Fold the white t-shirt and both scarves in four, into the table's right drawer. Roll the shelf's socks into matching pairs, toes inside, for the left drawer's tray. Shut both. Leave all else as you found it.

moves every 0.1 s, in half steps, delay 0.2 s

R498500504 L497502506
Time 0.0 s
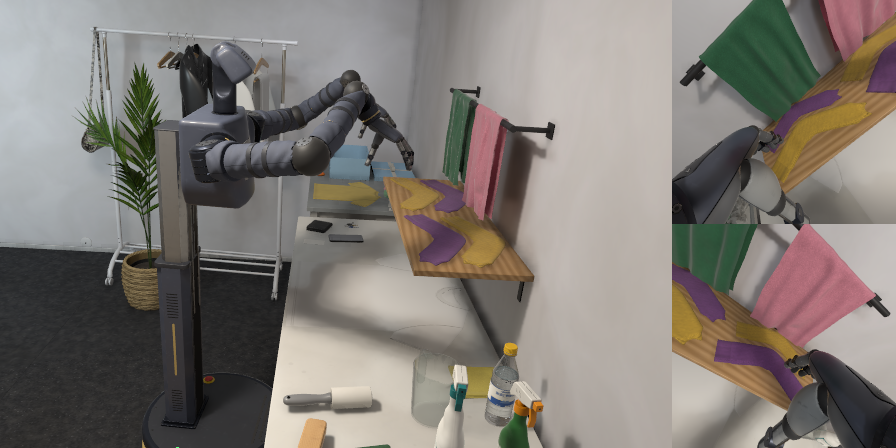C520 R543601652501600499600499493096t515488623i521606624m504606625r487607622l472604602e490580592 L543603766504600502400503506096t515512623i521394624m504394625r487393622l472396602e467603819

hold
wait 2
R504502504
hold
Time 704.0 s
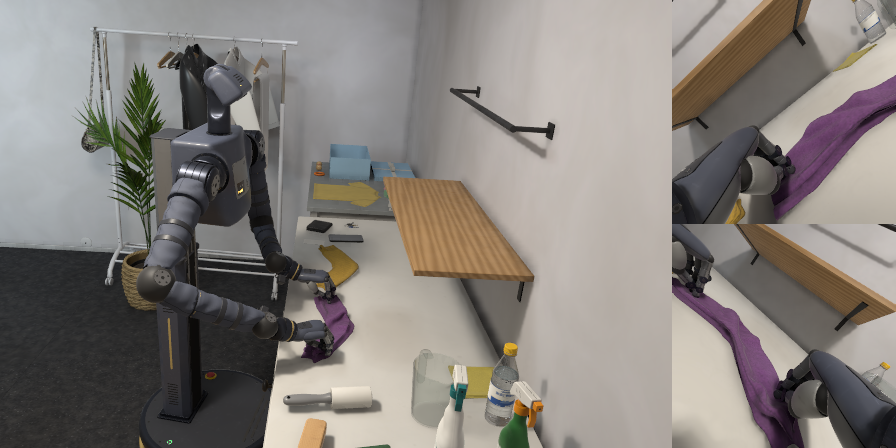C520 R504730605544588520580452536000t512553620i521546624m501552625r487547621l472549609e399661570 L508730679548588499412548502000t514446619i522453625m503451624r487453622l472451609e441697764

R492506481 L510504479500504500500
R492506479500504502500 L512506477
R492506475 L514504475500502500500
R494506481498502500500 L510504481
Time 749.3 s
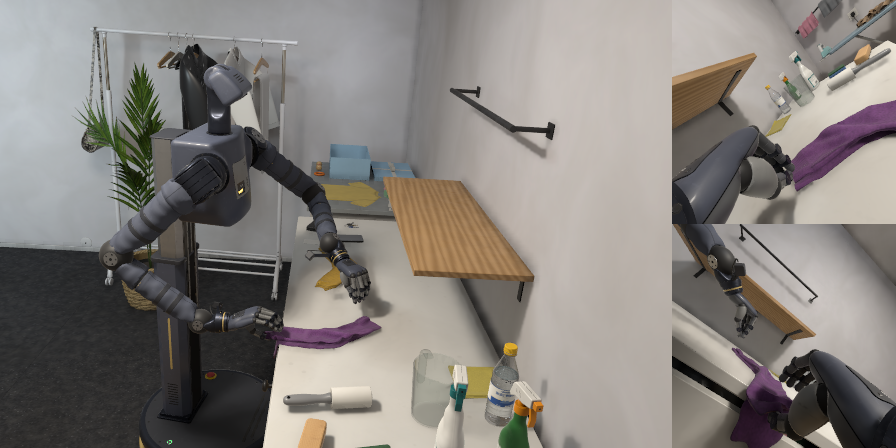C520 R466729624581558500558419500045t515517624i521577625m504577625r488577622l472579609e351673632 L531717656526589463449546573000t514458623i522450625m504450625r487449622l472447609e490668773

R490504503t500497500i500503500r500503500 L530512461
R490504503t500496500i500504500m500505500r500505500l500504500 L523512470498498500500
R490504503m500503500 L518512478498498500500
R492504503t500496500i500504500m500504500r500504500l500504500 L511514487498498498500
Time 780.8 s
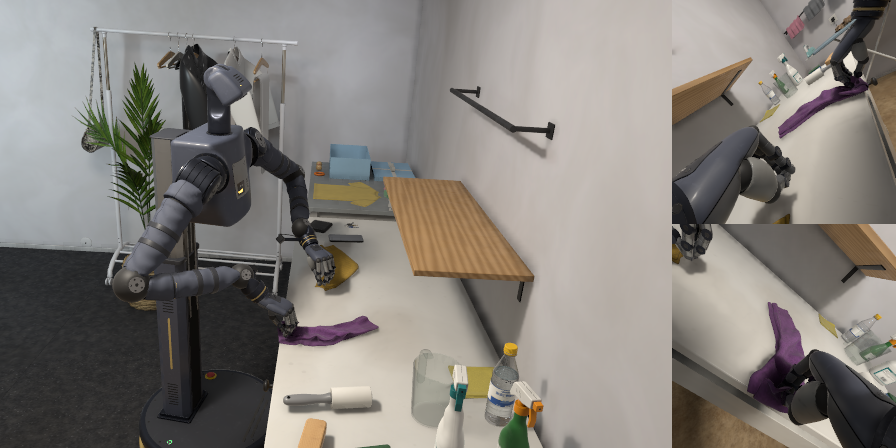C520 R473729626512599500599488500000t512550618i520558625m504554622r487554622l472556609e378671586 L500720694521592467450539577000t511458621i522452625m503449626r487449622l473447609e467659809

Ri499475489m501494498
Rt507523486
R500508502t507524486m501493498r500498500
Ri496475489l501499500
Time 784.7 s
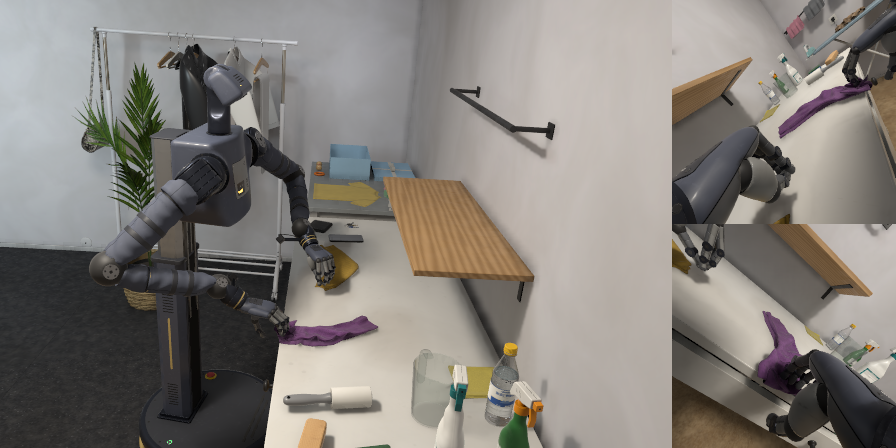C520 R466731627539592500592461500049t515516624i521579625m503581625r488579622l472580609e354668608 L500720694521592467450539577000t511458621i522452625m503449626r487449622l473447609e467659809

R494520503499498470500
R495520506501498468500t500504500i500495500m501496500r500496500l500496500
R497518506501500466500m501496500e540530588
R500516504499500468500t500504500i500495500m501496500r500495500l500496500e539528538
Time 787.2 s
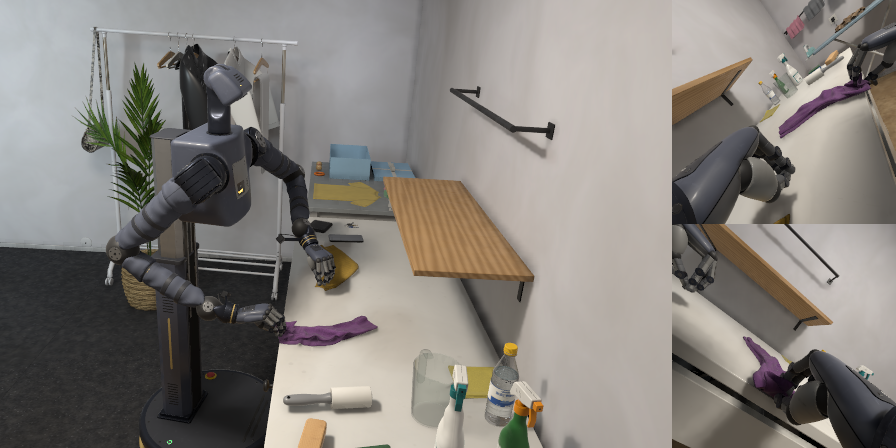C520 R470730627568574500574432500002t516542622i521560626m504558625r488554622l472556609e352674644 L500720694521592467450539577000t511458622i522452625m503449626r487449622l473447609e467659809

Rt505533480m501489495
Rt505534480i499475489r500499500l500499500 Lt501500500
hold
Ri503474489m501489495
Rr500499500
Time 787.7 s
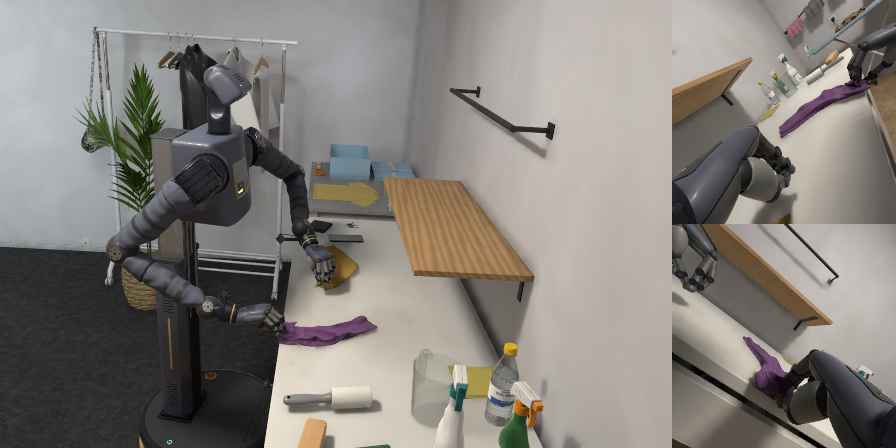C520 R470730627568573500573432500001t514543622i518561626m504558625r488553622l472555609e352674644 L500720694521592467450539577000t511458622i522452625m503449626r487449622l473447609e467659809

Rm500488495
Rl500499500
Ri502473489
Rt506534480r500499500 Li501499500
R502504502
R504496502499500510500i501473488
R506488501498500520500
R506484501499500526500 Lt500499500
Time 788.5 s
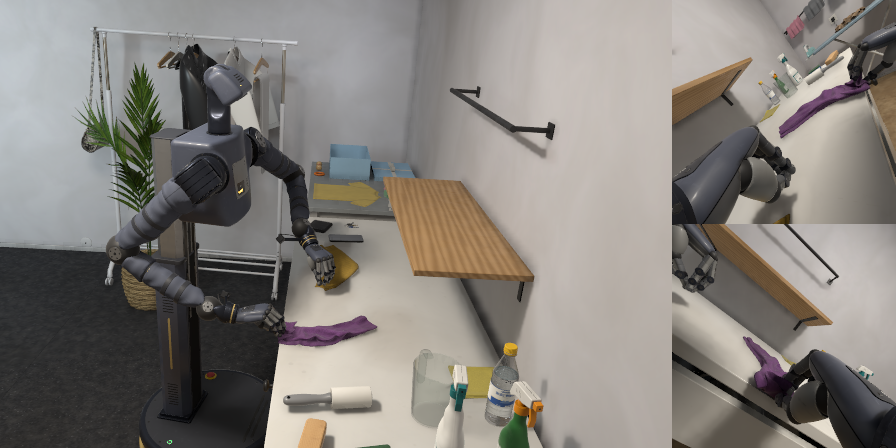C520 R470730627567574500574433500001t514543623i518560626m503557625r488552622l472553609e352673641 L500720694521592467450539577000t511458622i522454624m503449626r487449622l473447609e467659809

R508482501499500528500t505535479m501488494r500499500
R510482503499500528500l500499500
R512482503499500526500
R514486503499500526500
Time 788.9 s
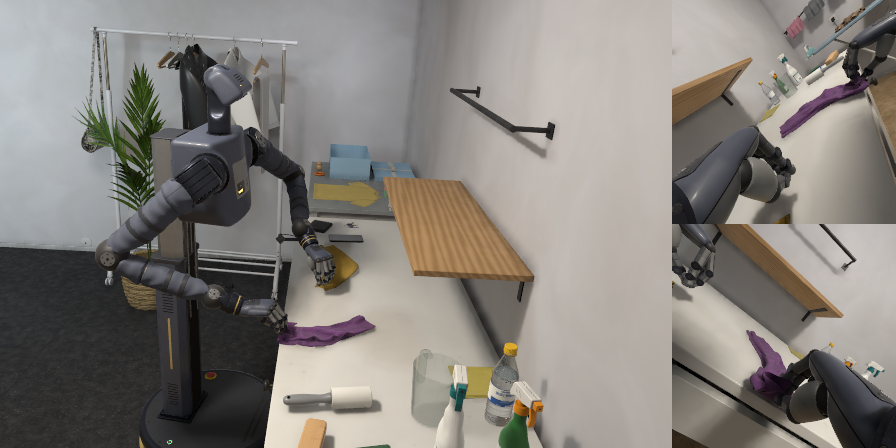C520 R471726626552585500585448500001t516543623i522560627m503557625r488551622l472553609e352670618 L500720694521592467450539577000t511458622i522454624m503449626r487449622l473447609e467659809

R514488503499500528500
R514488503499500530500
R516490504499500532500
R518492504499500532500m502488495
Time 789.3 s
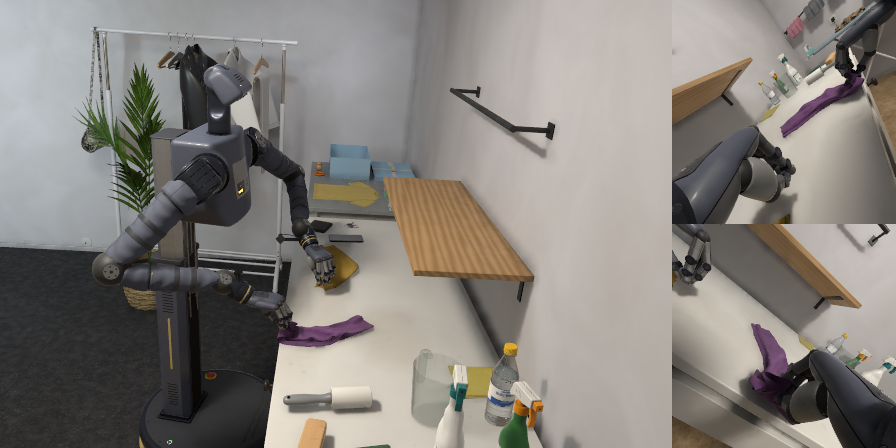C520 R473723626534594500594466501001t516543623i522560627m503557625r488550622l472552609e364669596 L500720694521592467450539577000t511458622i522454624m503449626r487449622l473447609e467659809

R520492504499502532500
R520492504499502532500e577480433
R520494504499500534500e574482443
R522496502499500534500e569486456
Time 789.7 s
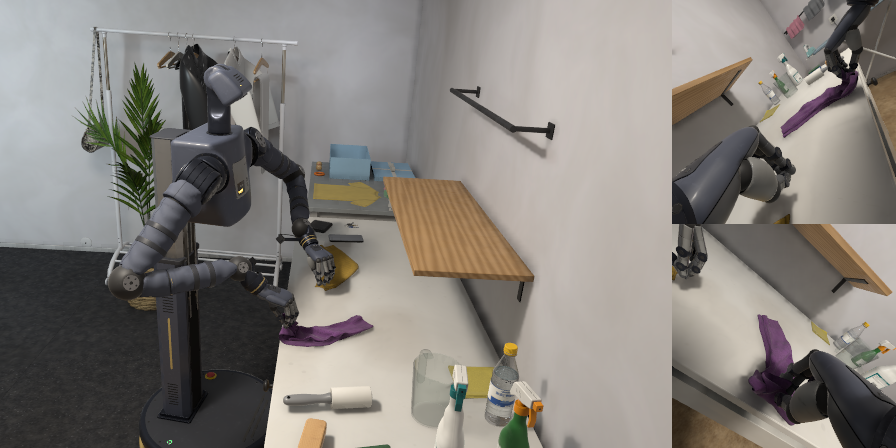C520 R475720626512599500599488500000t516543623i522560626m503557625r488550622l472552609e382672585 L500720694521592467450539577000t511458622i522454624m503449626r487449622l473447609e467659809

R524498504499500532500
R524502504499500532500
R524504504499500532500
R524506504499500532500
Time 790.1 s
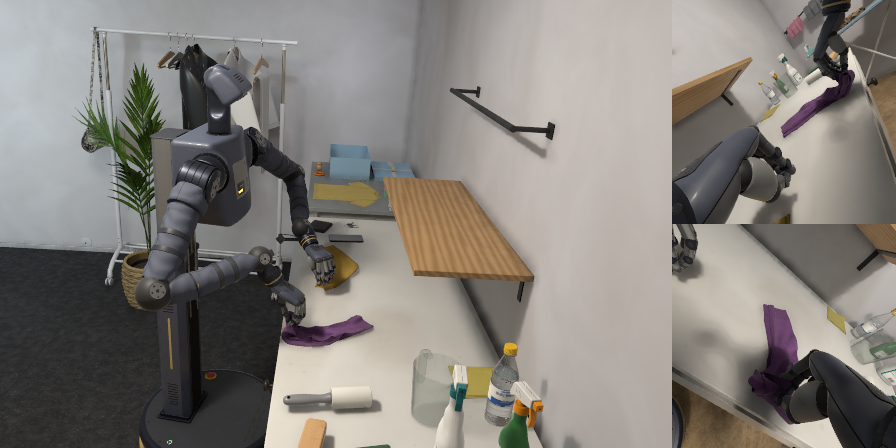C520 R479719626488599500599512500000t516543623i522559626m504557625r488550622l472552609e400676583 L500720694521592467450539577000t511458622i522454624m503449626r487449622l473447609e467659809

R524508504499500532500
R526508505501500532500
R526508505501500532500
R524510504499500532500
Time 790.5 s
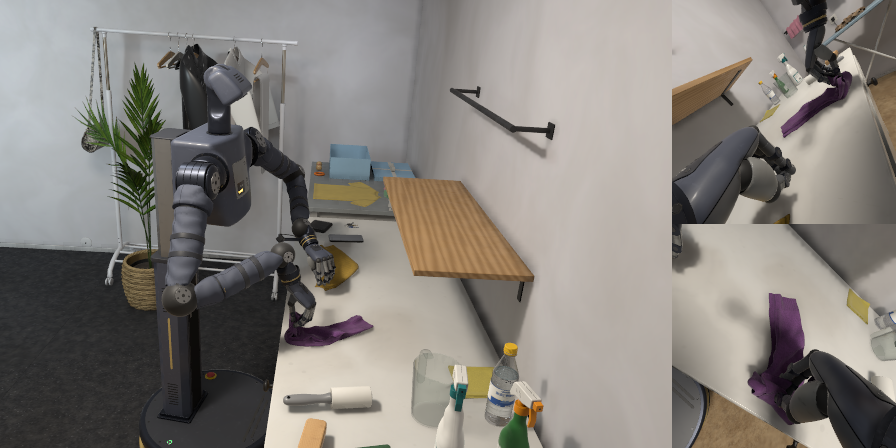C520 R483719626465594499594535500000t516543623i522559626m504557625r488550622l472552609e416680586 L500720694521592467450539577000t511458622i522454624m503449626r487449622l473447609e467659809

R522512504499500532500
R522514504499500530500
R520516504499500528500
R518518504499500528500
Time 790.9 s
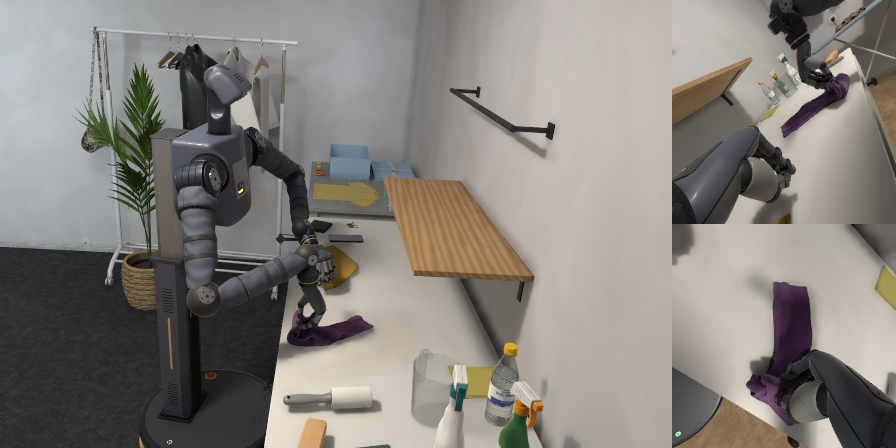C520 R487721626444583500583556500000t516543623i522559626m504556625r488550622l472552609e430681591 L500720694521592467450539577000t511458622i522454624m503449626r487449622l473447609e467659809

R518520504499500528500e532486497
R516518504499500526500e533478487
R512514503500500524500e530474483
R506510503500500516500e514480481
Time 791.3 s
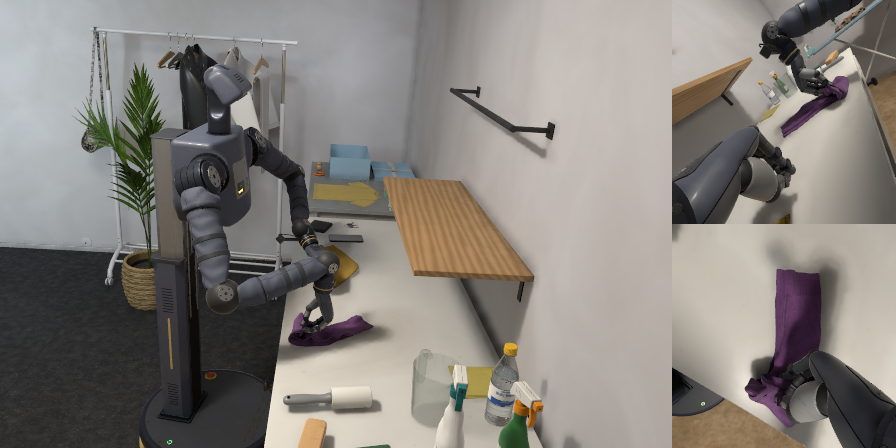C520 R490724626428569499569572500000t516543623i523559626m504556625r488550622l472552609e441680594 L500720694521592467450539577000t511458622i522454624m503449626r487449622l473447609e467659809

R502506502499500506500
R500502502
hold
hold
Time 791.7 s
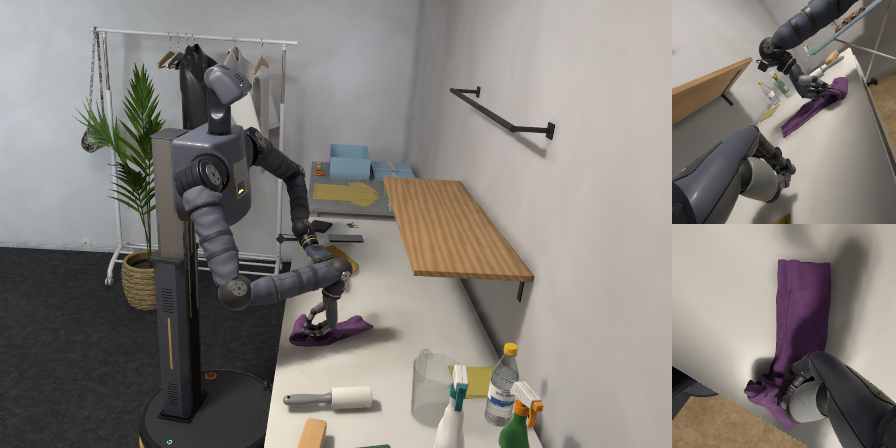C520 R491725626422562499562578500000t516543623i523559626m504556625r488550622l472552609e444678594 L500720694521592467450539577000t511458622i522454624m503449626r487449622l473447609e467659809

hold
R502502502501500490500t504533481i497476489m501490495e473486463
R504500502500500476500t502521490i498483493m501494497r500503500l500503500e463480448
R504498502501500470500t500502499i498494498m500500499r500507500l500506500
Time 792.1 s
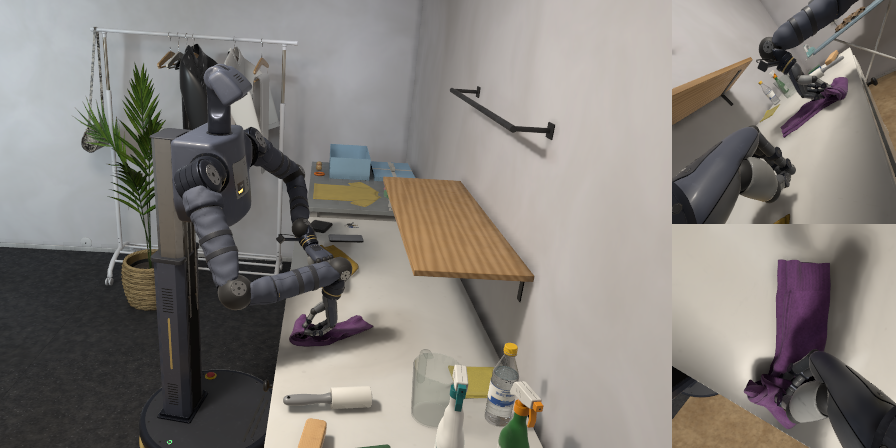C520 R492725626424564499564576500000t516543623i522559626m504556625r488550622l472552609e444677593 L500720694521592467450539577000t511458622i522454624m503449626r487449622l473447609e467659809

R504498504501500472500t499491501i499500499m500503500r500508500l500506500
R504500504501500472500t499489502i498502499m500505500r500508500l500507500
R504500504501500472500t499490502l500506500
R502502502501500470500t500490501i500505500m500505501r500505500l500507500
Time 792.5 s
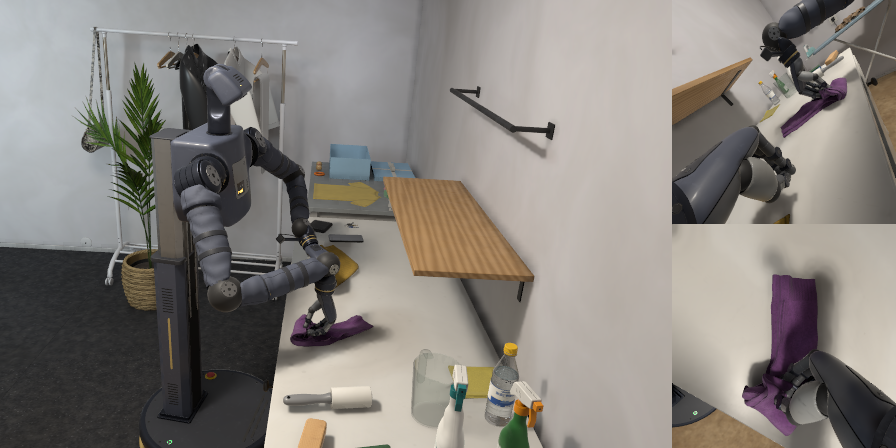C520 R493725627439580499580561501007t515536624i521559625m504558625r488558622l472559609e437676588 L500720694521592467450539577000t511458622i522454624m503449626r487449622l473447609e467659809

R500502502501500470500t500496500m500504500r500504500
R500504504501500470500t500497499i500504500m500504500r500505500l500505500
R500506504499500470500t500499500i500503500m500503500r500504500
R500506504499500470500t500498500i500503500m500503500r500504500l500504500
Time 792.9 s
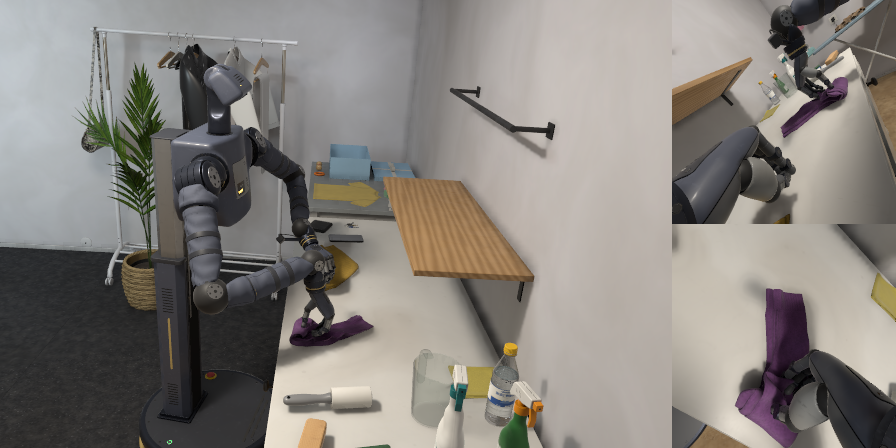C520 R494725626459591500591541501020t515529624i521564625m504564625r488564622l472566609e428676584 L500720694521592467450539577000t511458622i522454624m503449626r487449622l473447609e467659809

R500506504501500468500t500497500i500504500m500504500r500504500l500504500
R498506502501500468500e431472461
R496506502501500470500t500497500i500503500m500503500r500502500l500503500
R494506503501500470500
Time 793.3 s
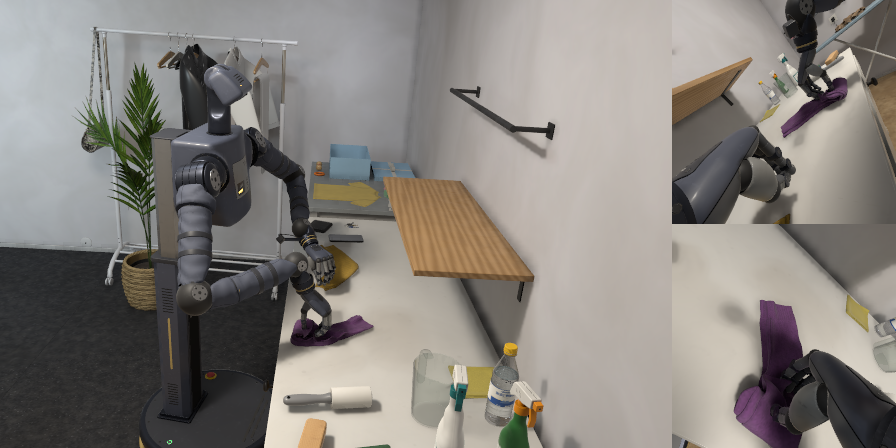C520 R495726626482598499598518500027t515526624i521568625m504568625r488569622l472570609e417675581 L500720694521592467450539577000t511458622i522454624m503449626r487449622l473447609e467659809

R493508505501500470500t500498500r500502500
R494508503501500470500t500498500i500501500m500501500
R496506504499500468500t500497500i500501500m500502500l501501500
R496506504499500468500i500501500r500501500
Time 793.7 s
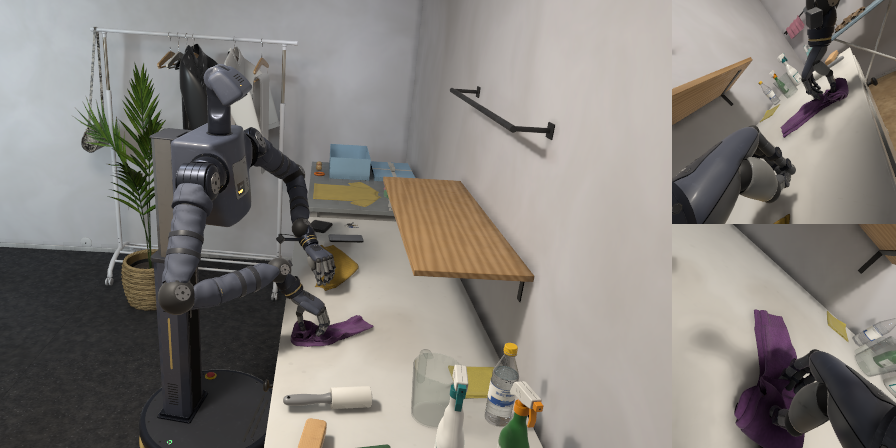C520 R494726626504600500600496500031t515524624i521570625m504570625r488571622l472572609e406675580 L500720694521592467450539577000t511458622i522454624m503449626r487449622l473447609e467659809

R493508505501500470500t500497500m500501500
R494508503501500470500l500501500
R494508503501500468500t500499500r500498500l500498500
R492510503501500468500t501506499i500497499m500498499r500494500l500495500
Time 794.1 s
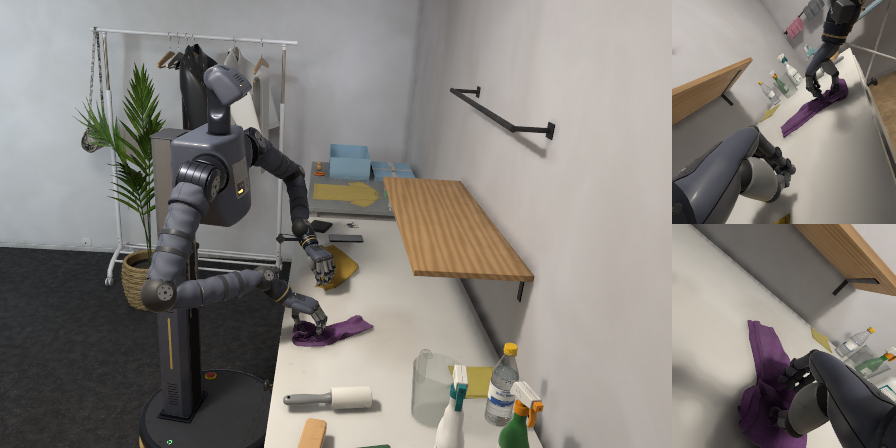C520 R494726627528596500596472500033t515523624i521571625m504571625r488572622l473573609e394675583 L500720694521592467450539577000t511458622i522454624m503449626r487449622l473447609e467659809

R492510503499500468500t501514497i500493498m500496499
R492508503499500468500t502522494i500488497m500494498
R490508501501502472500t502522493i500487497m500493498r500498500l500498500
R492508501500502484500t501511497i500493499m500495499r500498500l500497500e444502555
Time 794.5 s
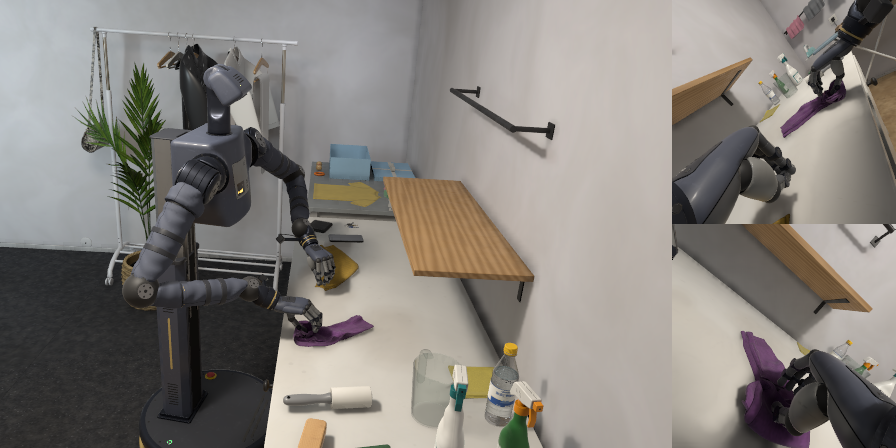C520 R493726627550587500587450501015t516536621i521564624m504568624r488566622l473568609e379679595 L500720694521592467450539577000t511458622i522454624m503449626r487449622l473447609e467659809

Rt500499502i500499501r500496500l500496500e474494518
R504502502500500498500t499492504i500501501m500499501r500495500l500495500
R504502500t499491504i500501501l500496500
Rt499493503i500501501m500500501r500496500l500496500
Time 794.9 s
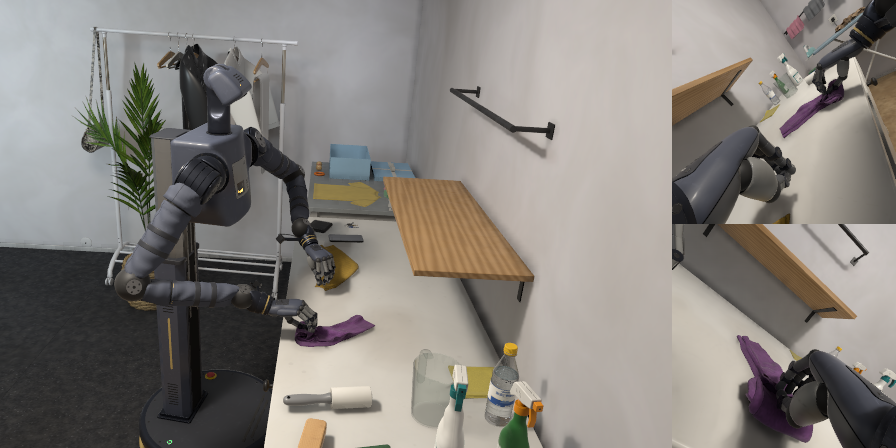C520 R492726627556583500583444501002t516544620i521559623m504563623r488562622l473564609e373680603 L500720694521592467450539577000t511458622i522453624m503449626r487449622l473447609e467659809

Rt499494502i500502501m500500501
Rt500495502
R504500504r500499500l500499500
R504500502t500496501r500499500
Rt500496501l500499500
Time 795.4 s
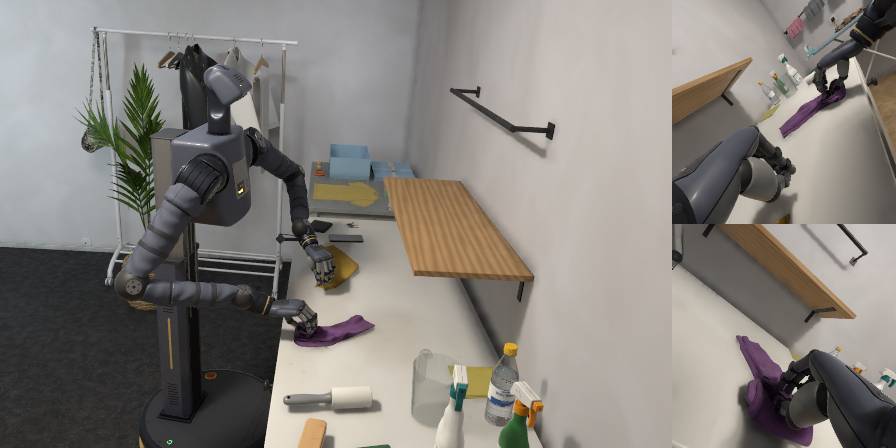C520 R492726626556583500583444501010t515537623i521561624m504563625r488558622l472560609e373680603 L500720694521592467450539577000t511458622i522453624m503449626r487449622l473447609e467659809

hold
Ri500501501
hold
R502500504t500496501r500501500l500501500
R500498504500500504500t500494501i500502500m500502500r500504500l500505500
R498498504499500506500i500503500r500507500l500507500
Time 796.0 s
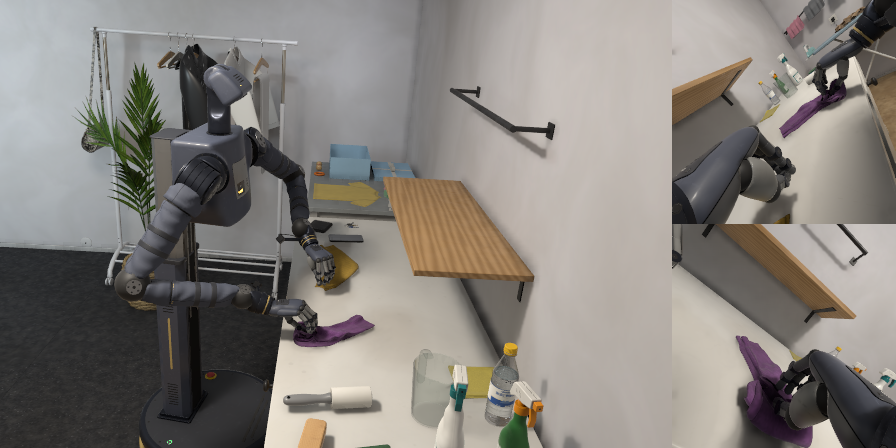C520 R492726626556583500583444501012t516536623i521562625m504563625r488557622l472559609e373680602 L500720694521592467450539577000t511458622i522453624m503449626r487449622l473447609e467659809

R498498502499500506500t499494501r500507500l500507500
R496498502499500506500t499498501i500499500m500499501r500502500l500502500
R496498504499500506500t500500501i500499500m500501501r500497500l500497500
R498500504499500506500t501512497i500493498m500498499r500495500l500495500
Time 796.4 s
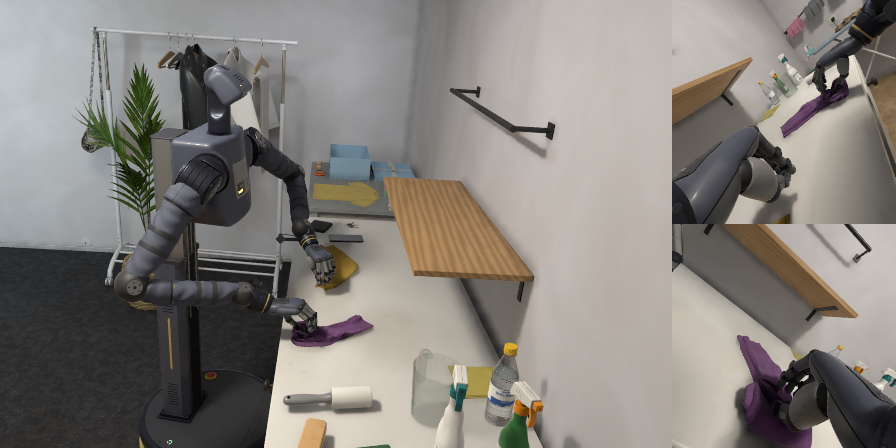C520 R491725626553585500585447501018t515532624i521564625m504565625r488564622l472566609e375678597 L500720694521592467450539577000t511458622i522453624m503449626r487449622l473447609e467659809

R498502504499500508500t503526490i499486495m501493497r500495500l500495500 Li500499500
R500500504501502512500t504532484i499482493m501490496
R502500504500502518500t503522488i499487495l500498500
R502502504499500526500t502514493i500489496m500496499r500498500l500498500
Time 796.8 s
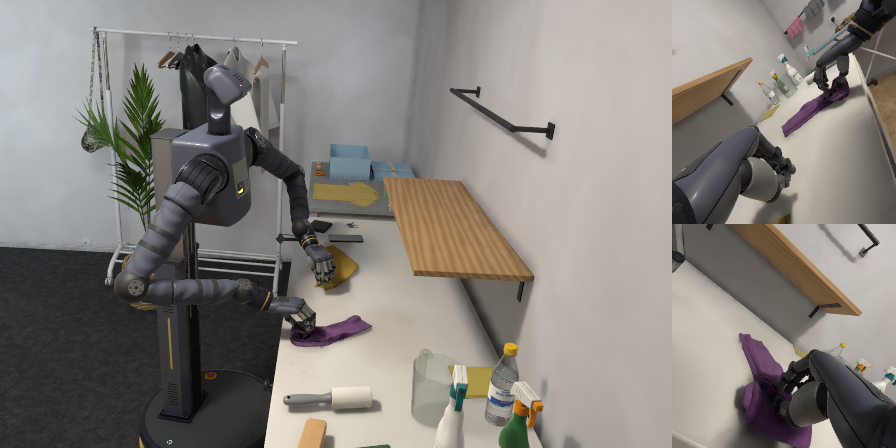C520 R489725626548588500588452501000t516546620i521556623m504560624r488559622l472561609e378676592 L500720694521592467450539577000t511458622i522454624m503449626r487449622l473447609e467659809

R502504504499500530500t502509496i500490496m500499500 Li500498501
R502506504499500532500t500484506i500503502m499504503r500502500l500502500e557460435
R502508504499500534500
R502508502499500534500
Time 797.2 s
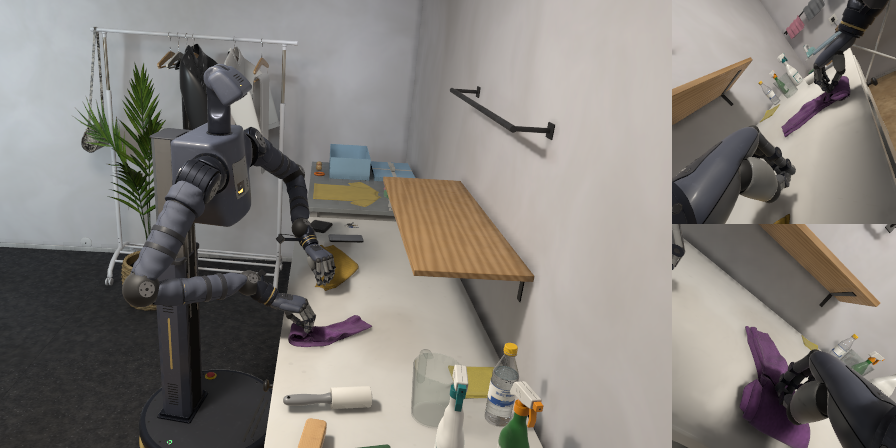C520 R489725627530595500595470500000t515550619i522557624m505556623r488557622l472559609e390673582 L500720694521592467450539577000t511458622i522453625m503449626r487449622l473447609e467659809

R504508504499500532500m500501501
R504508504499500532500
R504508504499500532500t499498501
R506508505499500532500t499498501
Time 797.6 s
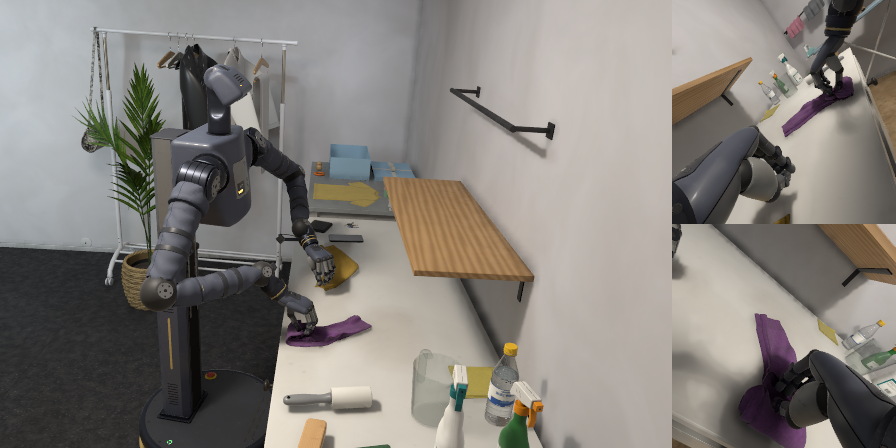C520 R488727627506600500600494501009t515535624i521559626m504560625r488560622l472562609e402673579 L500720694521592467450539577000t511458622i522452625m503449626r487449622l473447609e467659809

R506506505499500532500t499498501
R506506503499500534500t500498501r500501500l500501500 Li499501500
R506506505501500534500
R506506505501500532500t500497500i500502500m500502500l500502500
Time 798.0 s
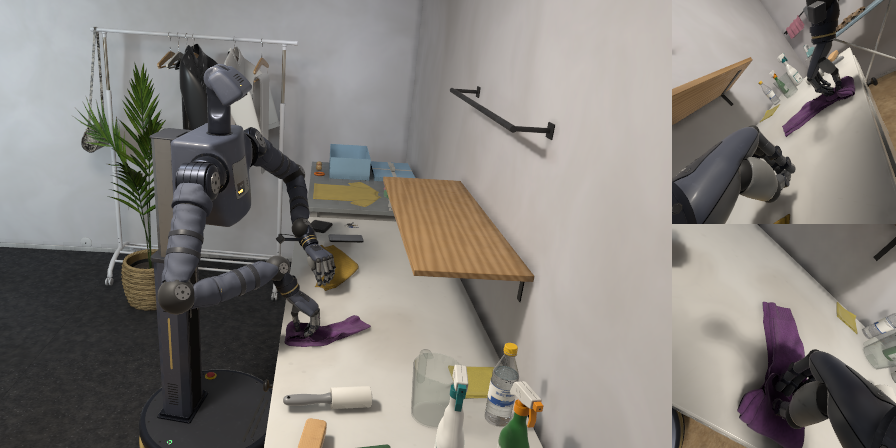C520 R488727627483598499598517500011t515534625i521559626m504560625r488560622l472562609e414675580 L500720694521592467450539577000t511458622i522452625m503449626r487449622l473447609e467659809

R506506505499500530500r500501500
R504504504499500530500t500497500i500505500m500505500r500503500l501503500
R502504504499500528500t500498500i500505500
R502502502499500526500t500497500i501507500m500507501r500504500l500504500
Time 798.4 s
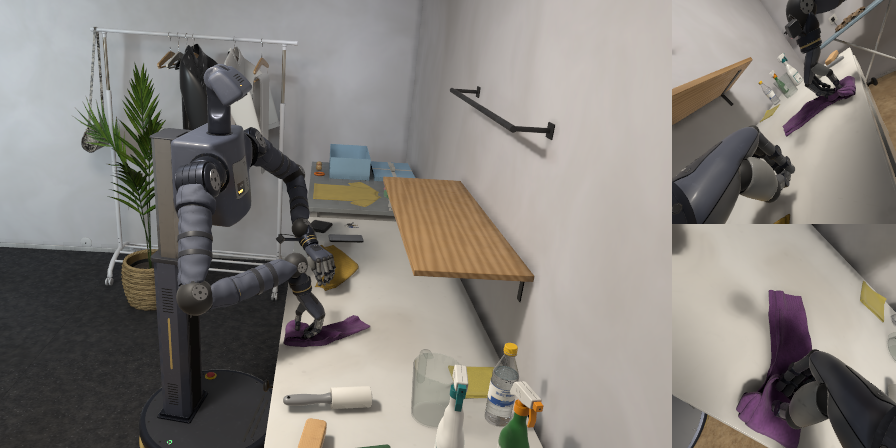C520 R488727627460592500592540500014t515531625i521560625m504561625r488561622l472564609e424676583 L500720694521592467450539577000t511458622i521452625m503449626r487449622l473447609e467659809

R502500504499500526500i501507500m500506501r500503500l500503500
R502500504499500526500t500496500i501508500m500508501r500505500l500504500
R500502504500500522500i500507500m500507500l500503500
R500502502500500516500t500495499i500509500m500509500r500505500l500505500
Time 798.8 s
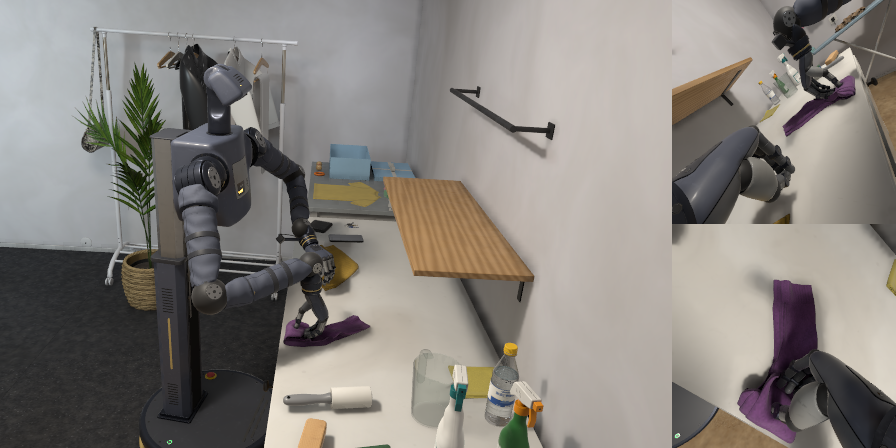C520 R488726627443582500582557500023t515529625i521566625m504566625r488566622l472568609e432676586 L500720694521592467450539577000t511458622i521452625m503449626r487449622l473447609e467659809

R498502502499500506500t500496500
R494500503t500494500i500509501m500510501r500505500l500505500
R494500503500500496500i500508501
R494502501500500496500t500495500i500509501m501510501r500505500l500505500
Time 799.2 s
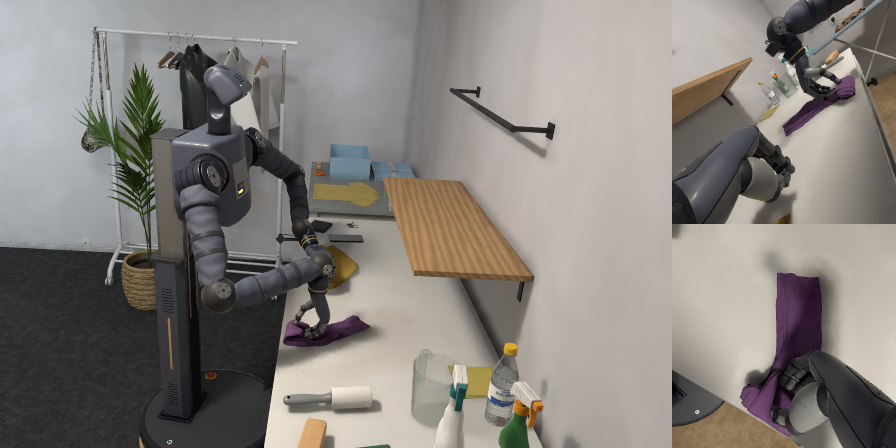C520 R488725627436577499577564500033t515524624i521572624m504572624r488571622l472573609e435676587 L500720694521592467450539577000t511458622i521452625m503449626r487449622l473447609e467659809

R494502501
R494502503500500498500t501495500i500509500m500510501r500505500l500505500
R496504504500500496500m500508501
R496506502499500494500t500496500i500507500m500507501r500503500l500503500
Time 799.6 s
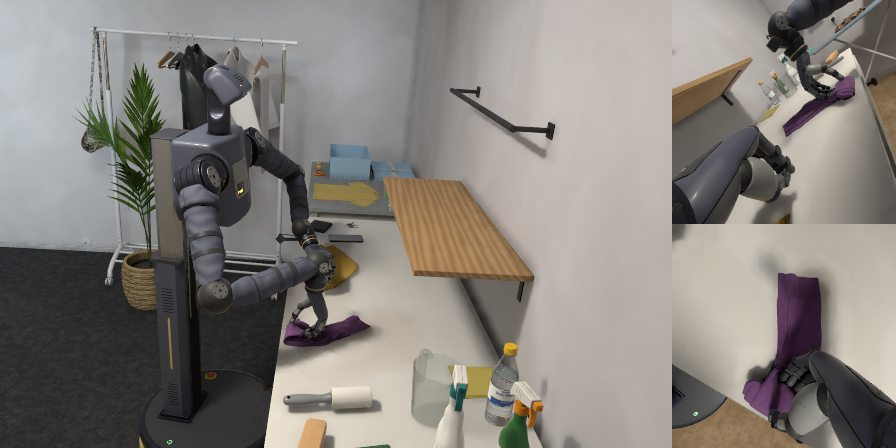C520 R486724627438578500578562500046t514519624i521579625m505579624r488576622l472578609e433676585 L500720694521592467450539577000t511458622i521452625m503449626r487449622l473447609e467659809

R494506501499500490500i500505500l500502500
R496506502501500490500i500504500
Ri500503500m500504501
Ri500501500m500503502
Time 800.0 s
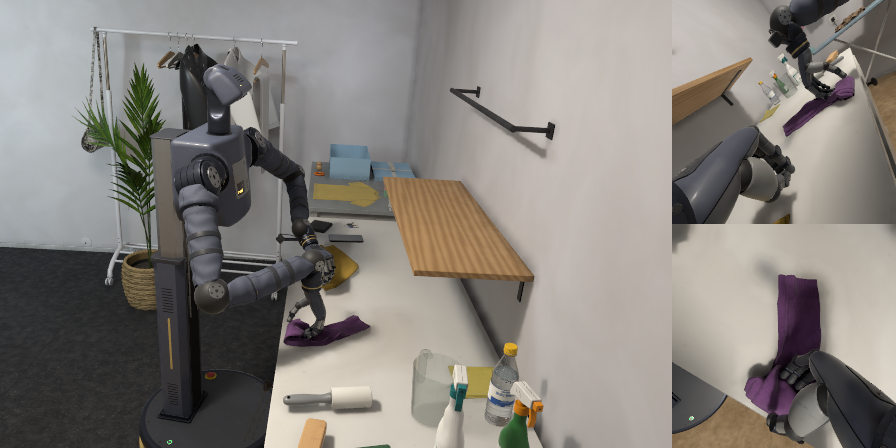C520 R485724627442582499582558500053t515515625i521583625m504583625r487579622l472581609e429676584 L500720694521592467450539577000t511458622i521452625m503449626r487449622l473447609e467659809

Rm499502502
Ri499500500m499502501
R496506504498500496500t500497500i500503500m499505501r500503500l500503500
R490506503499500488500i500503500
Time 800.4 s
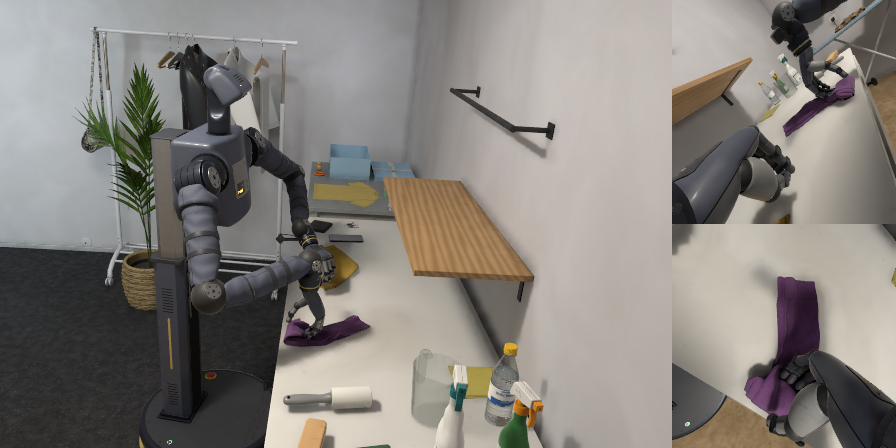C520 R485724627444583500583556501053t515514625i521583625m504582626r487579622l472582609e429676584 L500720694521592467450539577000t511458622i521452625m503449626r487449622l473447609e467659809

R486506503500500484500t500495500i500506500m500508500r500505500l501503500
R486506503500500482500m500508500l500503500
R486508503500500480500t500495500i500507500m500509500r500506500l500504500
R488508503500500480500m500508500r500504500l500503500
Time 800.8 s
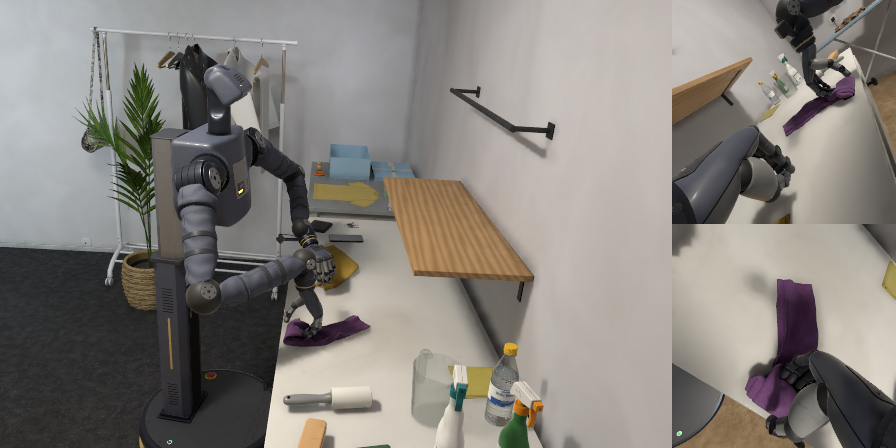C520 R483724627451587499587549500060t515511625i521586625m504585626r487583622l473585609e423675581 L500720694521592467450539577000t511458622i521452625m503449626r487449622l473447609e467659809

R490508503500500480500t500494500i500507500m500510500r500505500l500504499
R492508503502500480500l500503499
R492510501500500478500i500505499m500508500r500503500l500503499
R492514501501500474500
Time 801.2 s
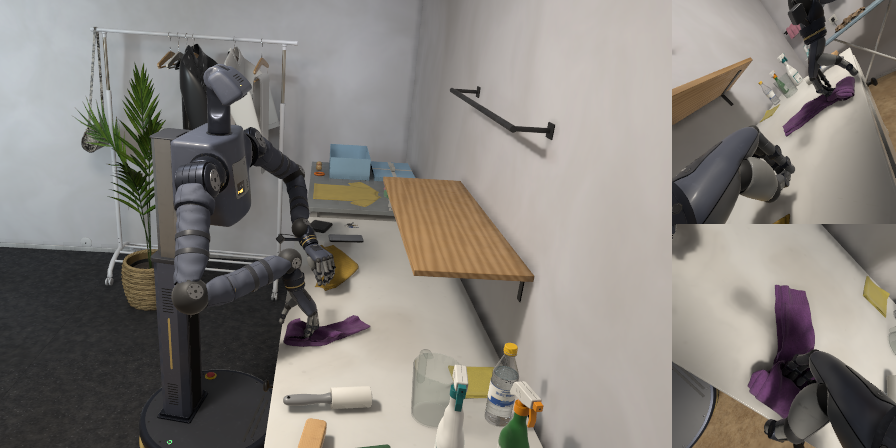C520 R481725627465594499594535500071t515505625i521592626m504592625r487589622l472590609e415673578 L500720694521592467450539577000t511458622i521452625m503449626r487449622l473447609e467659809

R492516503501500470500i500501500m500503500
R492520503499500468500i500499500
R492520503499498466500t501503500i500496501m500500501r500497500l500497501
R492520503501498466500t500499500m500497500r500501500l500501500
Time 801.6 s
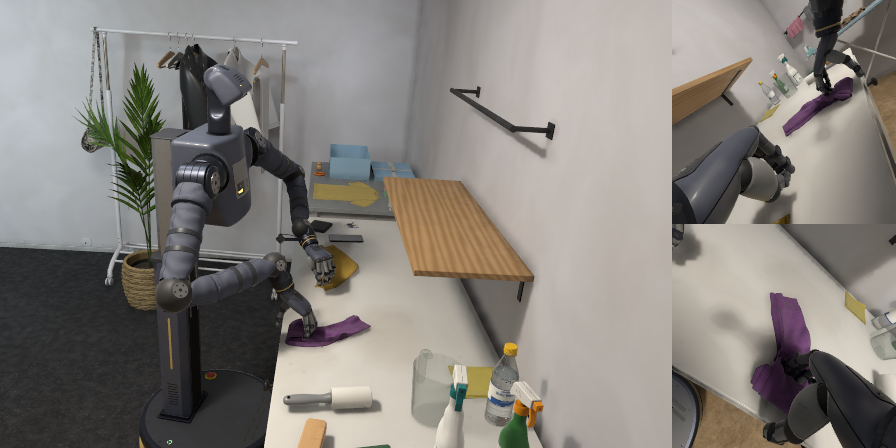C520 R480727627485599500599515500077t515503625i521595625m504595625r487591622l472592608e403671577 L500720694521592467450539577000t511458622i521452625m503449626r487449622l473447609e467659809

R492518503501498470500t500504500i500497500m500498500r500497500l500498501e440458480
R494514503500498476500t500510500i500494500m500497500
R498510504500500484500t501500500i500499500m500499501
R502506504499500492500t501512499i500493500m500494500r500496500l500497500
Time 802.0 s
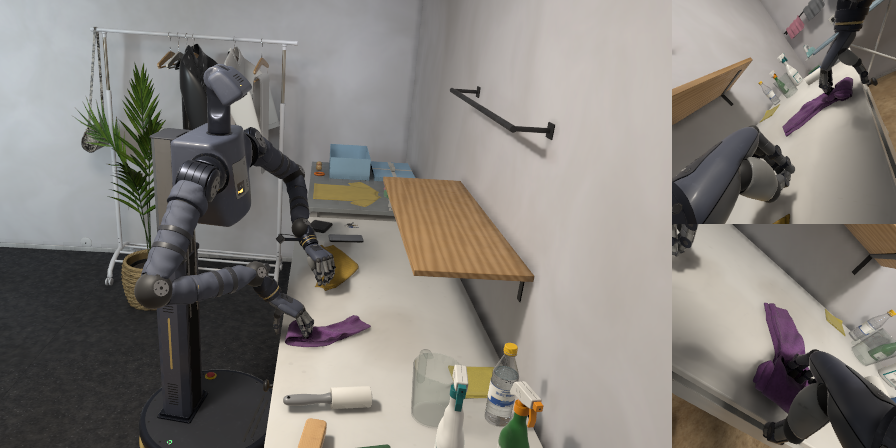C520 R480730627508600500600492500072t515505625i521591625m504593625r487589622l472591609e392669578 L500720694521592467450539577000t511458622i521452625m503449626r487449622l473447609e467659809

R506504505t501508499m500494500r500496500l500496500
R510504505t500506500i500496500m500495500
R512502503t500507500i500497500m500495500r500496500l500496500
R510504503500500500500t500508500i500496500m500495500r500495500l500496500
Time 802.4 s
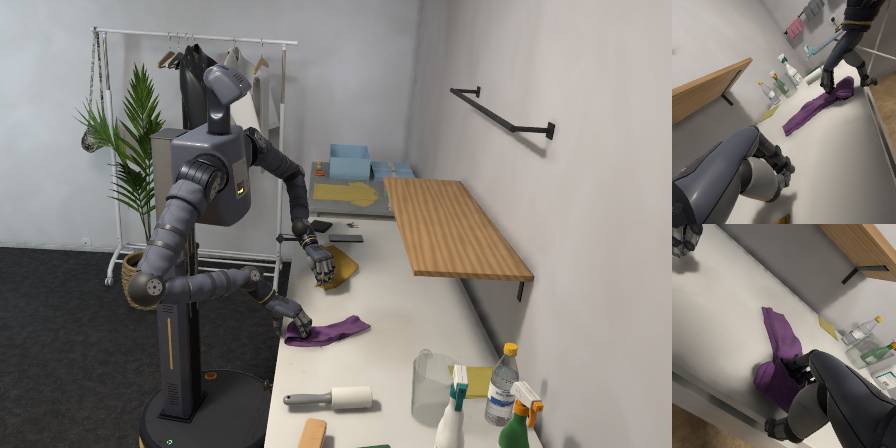C520 R480730627513599500599487501061t515511624i521585625m504588625r487585622l472586609e391670578 L500720694521592467450539577000t511458622i521452625m503449626r487449622l473447609e467659809

R510504501500500500500t500510499i500495500
R512504501500500500500t501512499i500495500m500496500l500498500
R512502499t501514499i500495500r500498500l500498500
R510500499499500494500t500516499i500495500m500497500
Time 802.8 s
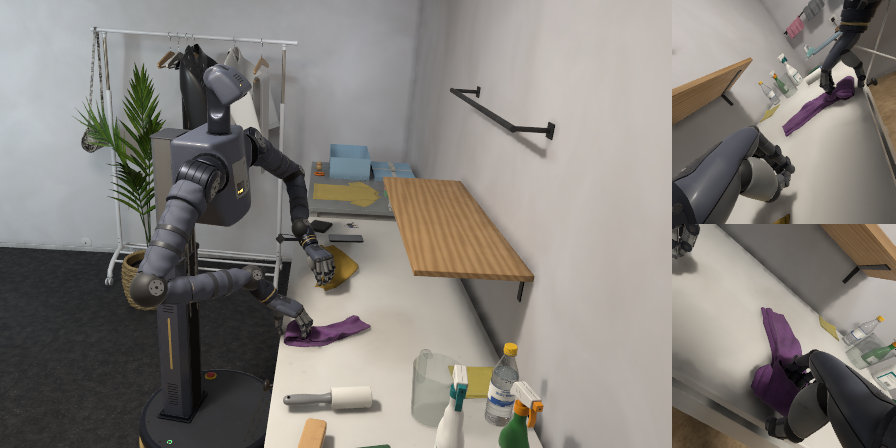C520 R481730627512599500599488500057t515510624i521581625m504583625r487580622l472582609e393670578 L500720694521592467450540577000t511458622i521452625m503449626r487449622l473447609e467659809

R510496501500500484500t500515499i500497500
R508494503501500474500t499510499i500501500m499500500r500501500l500502500
R508492503499498466500t499503500i500506500m500503501r500505500l500505500
R508490503500498462500t499502500i500507500m500504501r500506500l500505500
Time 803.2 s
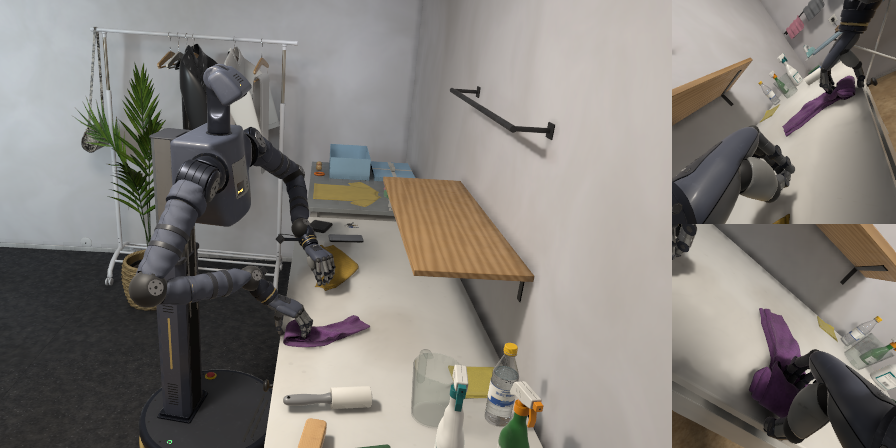C520 R481729626518598500598482500056t516508625i521577625m504580625r487579622l472580609e388670580 L500720694521592467450540577000t511458622i521452625m503449626r487449622l473447609e467659809

R506490503500498462500i500506500m500504500r500505500l500505500e425490531
R504492502500500464500t498508500m500502500l501502500e419498550
R504494504498500464500t499510501i500496500m500498500r500493500l501493500e412510580
R506492505498498462500t500513501i500494500m500496500
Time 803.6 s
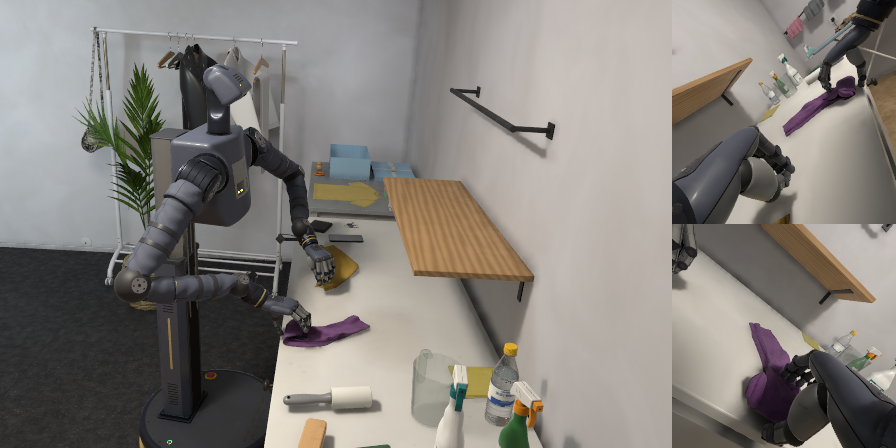C520 R482726626541591501591459500069t516500624i521584625m504584625r487585622l472587609e375671588 L500720694521592467450540577000t511458622i521452625m503449626r487449622l473447609e467659809

R506502505499498470500l500494500e406538684
R498512502498498480500t500516501e426540726
R500510498496498478500e461536735
R507506495496502476500e497534719
